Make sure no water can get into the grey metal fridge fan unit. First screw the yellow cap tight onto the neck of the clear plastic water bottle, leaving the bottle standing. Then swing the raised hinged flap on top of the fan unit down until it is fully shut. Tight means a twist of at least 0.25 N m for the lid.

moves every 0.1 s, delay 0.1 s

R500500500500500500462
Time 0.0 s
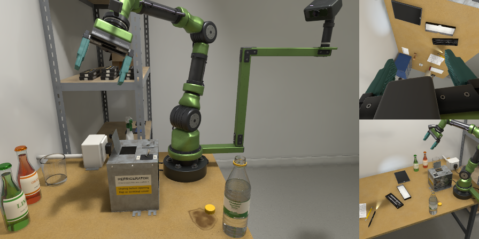C517 R453516394480582447587540529094e523487471

R502502500501498501500
R505505500502494503500
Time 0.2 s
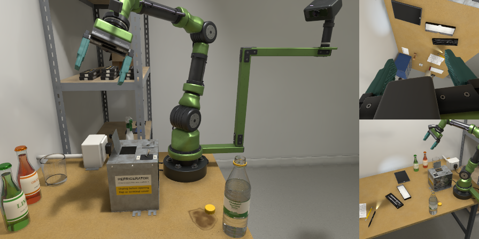C517 R453516394480583447587540530089e523487472

R509509500504489504500
R512512500506486506500
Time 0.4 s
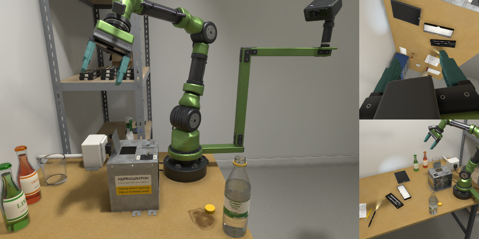C517 R455519394482584449581542540056e523488473

R514513500506484507500
R515515500507483507500
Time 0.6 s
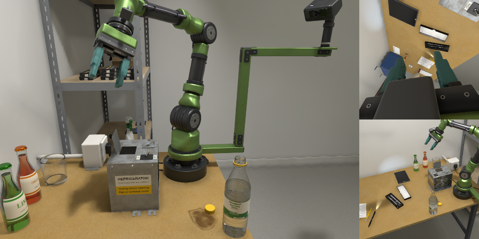C517 R458521394483585450575544549056e523488474

R515516500507483507500
R516515501506484507500
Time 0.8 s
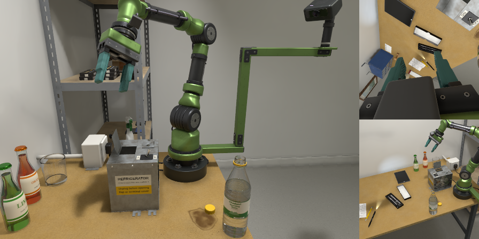C517 R461525394485587452566545561056e523488476

R515515501506484506500
R515515500507483506500
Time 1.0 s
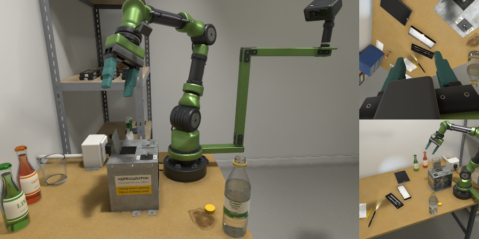C517 R465529394487588455553544572056e523489477

R514514500507483507500
R514514500507484507500
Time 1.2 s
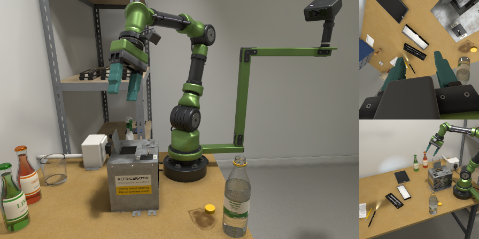C517 R468532394487590458541543580056e523489479

R514514501507484507500
R513514501506483507500
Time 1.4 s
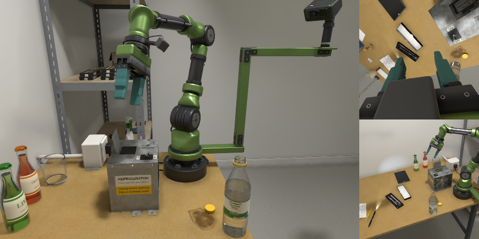C517 R471535394487591461528541587056e523490480

R513513500506483506500
R512512500506483505500
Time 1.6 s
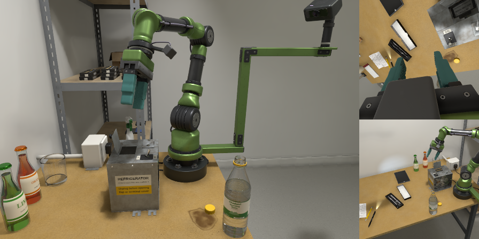C517 R473537394488592463518539590056e522490481

R512512501506483505500
R512512501505482504500
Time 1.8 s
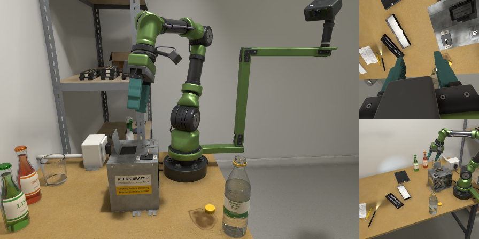C517 R476540394489593466505535594056e521490481

R512512500505482503500
R512511500505482503500
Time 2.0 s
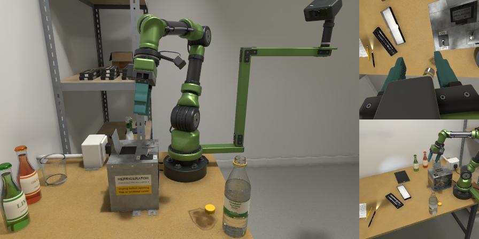C517 R478542394491594468491531595056e520490482

R511511500505482504500
R511511501505482504500
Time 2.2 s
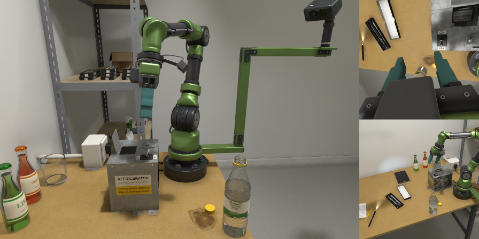C517 R481545394492595470477527594056e518490482

R511511501506483503500
R512512500506483503500
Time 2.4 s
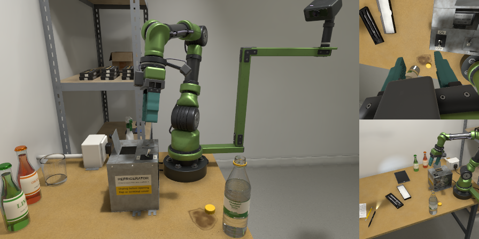C517 R483547395494596473465523591056e517489482

R513514500505482503500
R513515501505482504500
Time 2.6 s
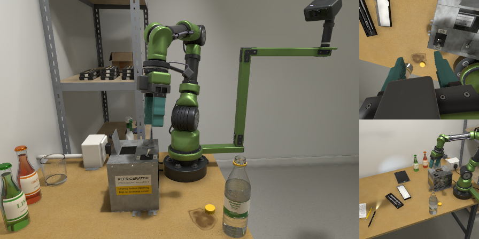C517 R486550395495597477452518586056e515489481

R514516501505482504500
R515517500505482503500
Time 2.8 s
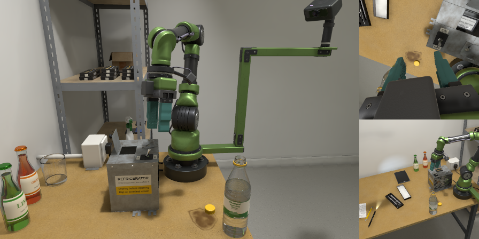C517 R490554395494598480438512577056e514489481

R516519500505482503500
R518522500505482502500
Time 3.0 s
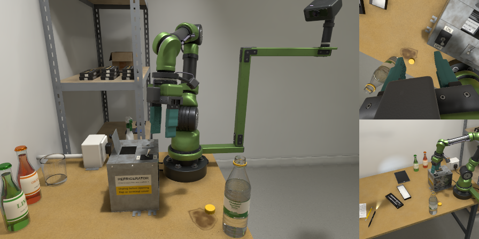C517 R492557395495598483430509571056e513488480

R521526500504482501500
R522529500504482501500
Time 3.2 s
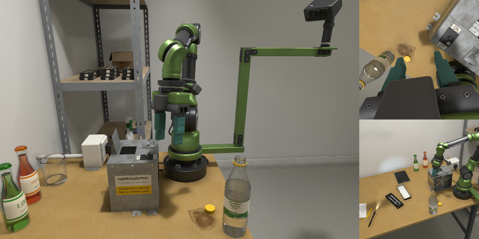C517 R498565395496599486419505558056e511488478

R524531500504481500500
R526533500504481500500
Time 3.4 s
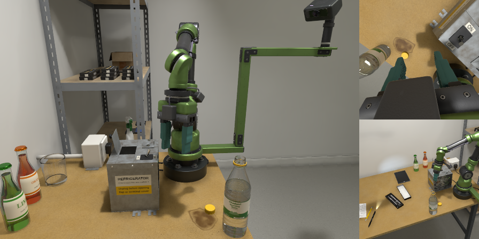C517 R503572395498599489411503546056e510486475

R527535500504482500500
R528537500504482500500
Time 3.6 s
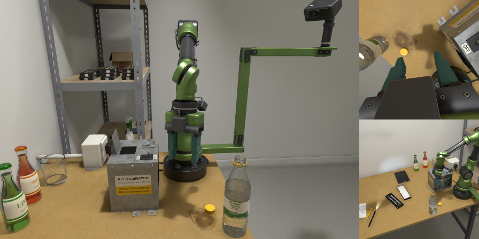C517 R508577395498600491407502537056e509485469

R527538500504481500500
R527538500504481500500
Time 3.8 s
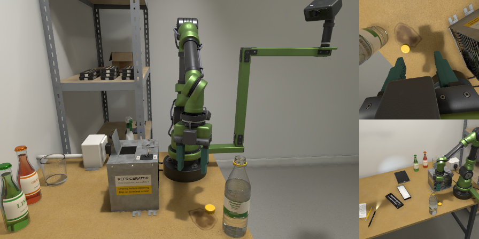C517 R514586395499600494403501523056e508484462

R525534501504483500500
R521529500503485500500
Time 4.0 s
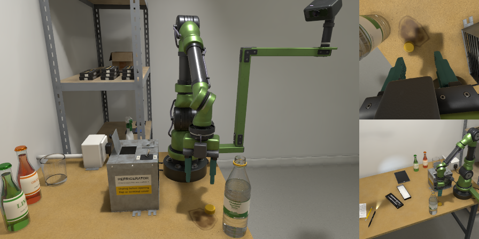C517 R520595395499600498400500507056e508484453

R517523500502488500500
R513517500502492499500
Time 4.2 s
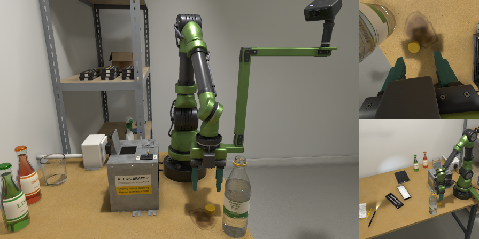C517 R524600395500600499400500499056e509484446

R507510500501495499500
hold
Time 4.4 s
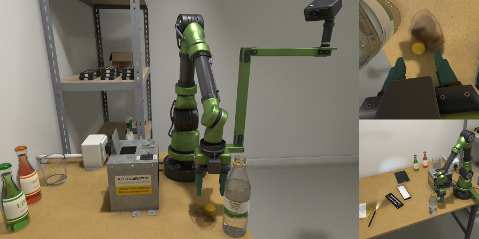C517 R525601395500600500400500496056e510484443

R500501500
R500500500
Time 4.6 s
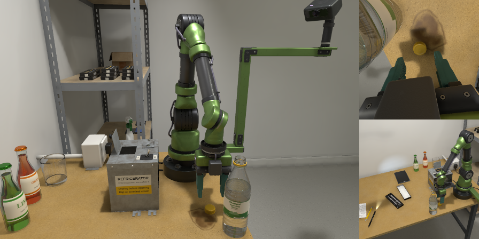C517 R525602395500600500400500496056e510484442

R500500500500500500496
R500506500
R500515499
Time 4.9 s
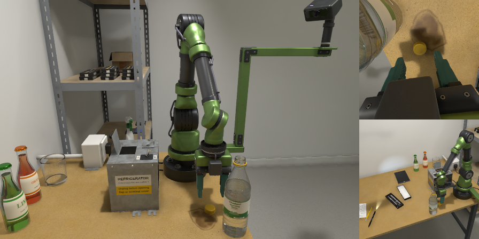C517 R525603395500600500400500496052e510484441

R499523500
R499527500
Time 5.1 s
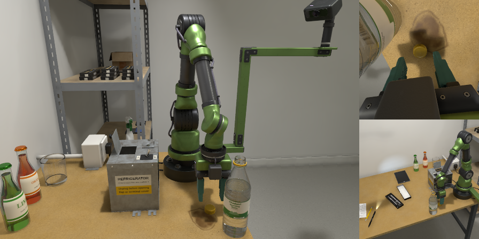C517 R525607395500600500400500496052e510486436

R499524499
R499516499
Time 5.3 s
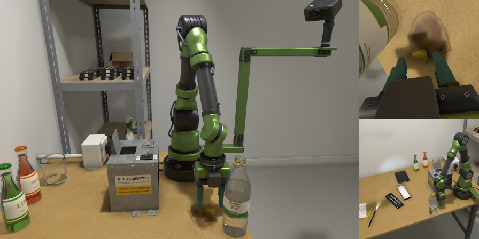C517 R524613395500600500400500496052e511487430

R500508500
R500503500
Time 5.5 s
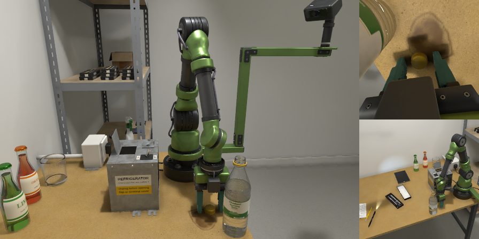C517 R524615395500600500400500496052e512488427

hold
R500500500500500500460
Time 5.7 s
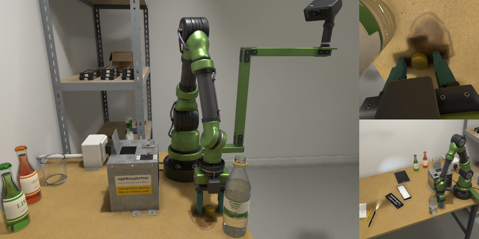C517 R524615394500600500400500496052e512488427

R500500500500500500460
R500500500500500500460
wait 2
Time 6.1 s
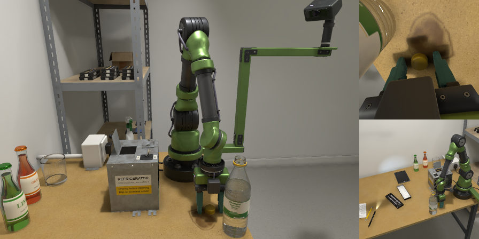C517 R524615394500600500400500496047e512488427

R500500500500500500461
hold
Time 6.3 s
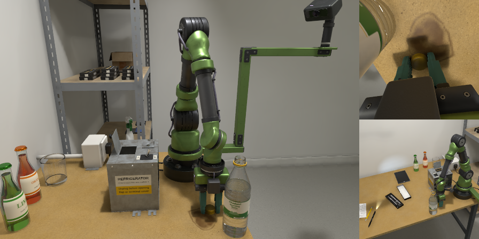C517 R524615394500600500400500496031e512488427

hold
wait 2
R500487501
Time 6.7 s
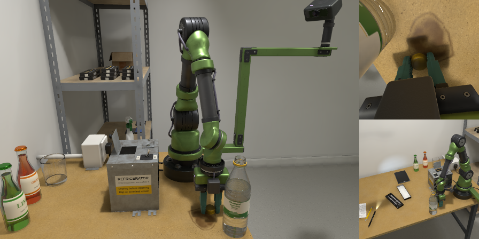C517 R524615395500600500400500496031e512488427

R499473501
R497462503500499500500
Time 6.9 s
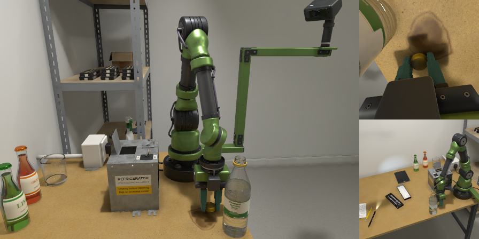C517 R524609395500600500400500496031e511486434

R496456505500497501500
R496461505500491501500
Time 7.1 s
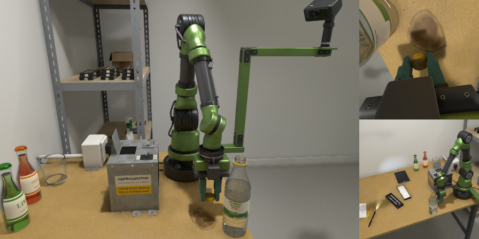C517 R523600396500600499400500494031e509484445

R497471504501484500500
R497475504501481500500
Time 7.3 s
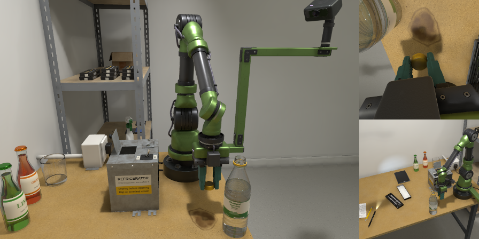C517 R523592397500600500402500479031e509484453

R497473504500481500500
R496472504500481500500
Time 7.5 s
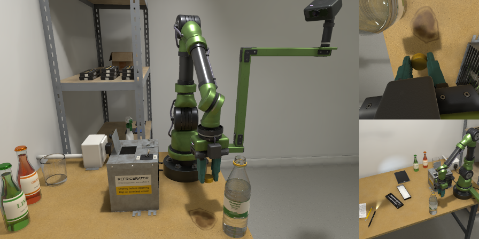C517 R522586398500600499406500466031e508484459

R496471504501481500500
R497470503500481500500
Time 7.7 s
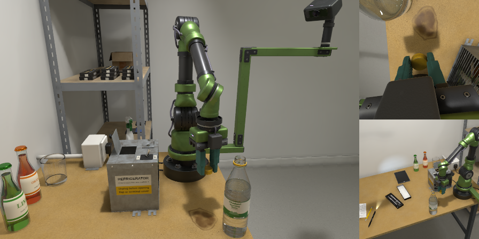C517 R521581398500600500410500456031e507484464

R499471502500480500500
R501473499500480501500
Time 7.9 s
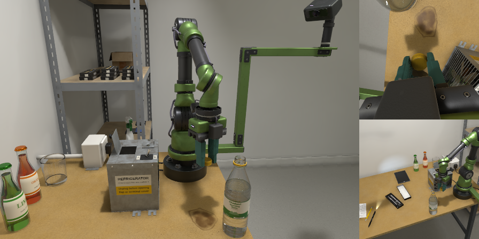C517 R521575399500600500418500443031e506485469

R502476497500481501500
R503480496501481500500
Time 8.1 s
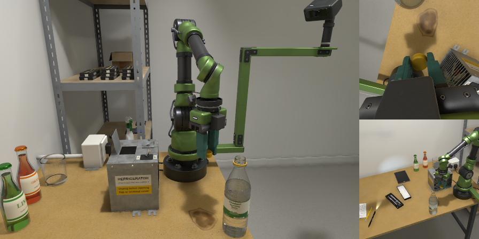C517 R521569398500600499427499432031e505485470

R504483495501481500500
R505486493500481500500
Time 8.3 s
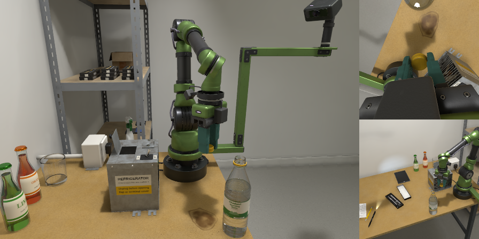C517 R522566397500600500437500422031e505485470

R506489493500481500500
R506490493500481500500
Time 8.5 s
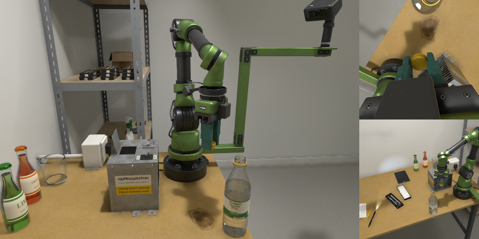C517 R524562395500600500452500412031e505485468

R507490492500481500500
R508491490500481500500
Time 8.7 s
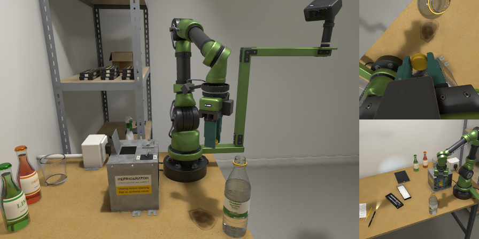C517 R525561394500600500462500407031e504485467

R508492490500481500500
R509493489499481500500
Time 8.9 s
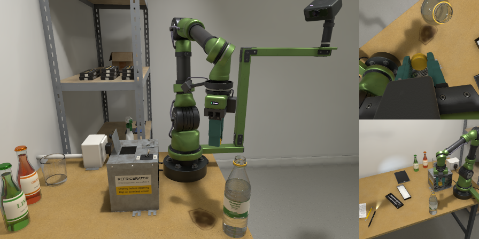C517 R527559392500600500476500403031e505484464

R510494488500481500500
R511495487500481500500
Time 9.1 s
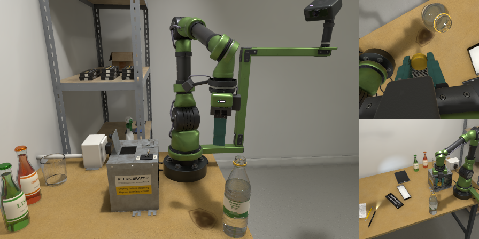C517 R529557389499600500494500400031e505484462

R511495487500481499500
R511496486500481499500
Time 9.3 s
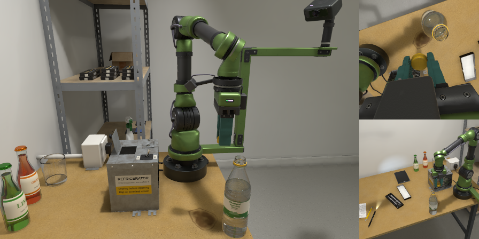C517 R532556386500600500508500400031e506484458

R511497486500482500500
R512498486500482500500
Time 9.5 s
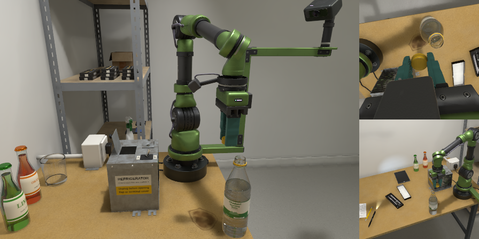C517 R533556383500600500518500402031e507484455

R512497487499481500500
R510497488499483500500
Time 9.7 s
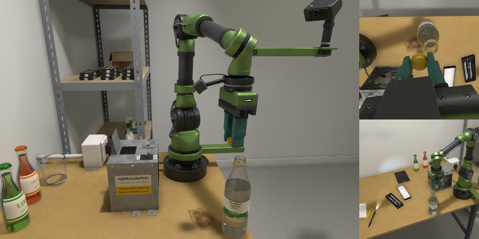C517 R536555381500600500532500405031e508484452

R508498490500486500500
R506499493500489500500
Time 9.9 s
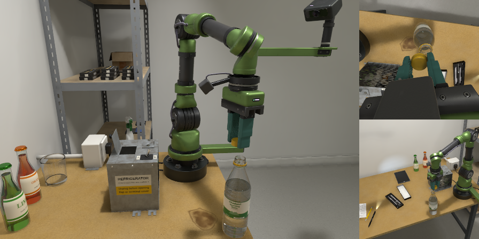C517 R538555378500600500542500409031e509484449

R504499495500492500500
R502500497500496500500
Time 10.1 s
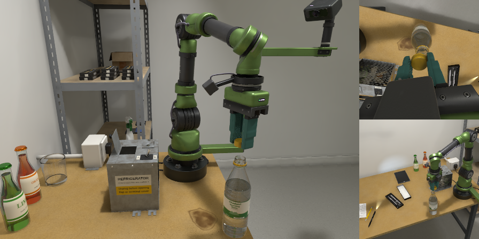C517 R539555377500600500548500412031e510484448

R501500499
hold
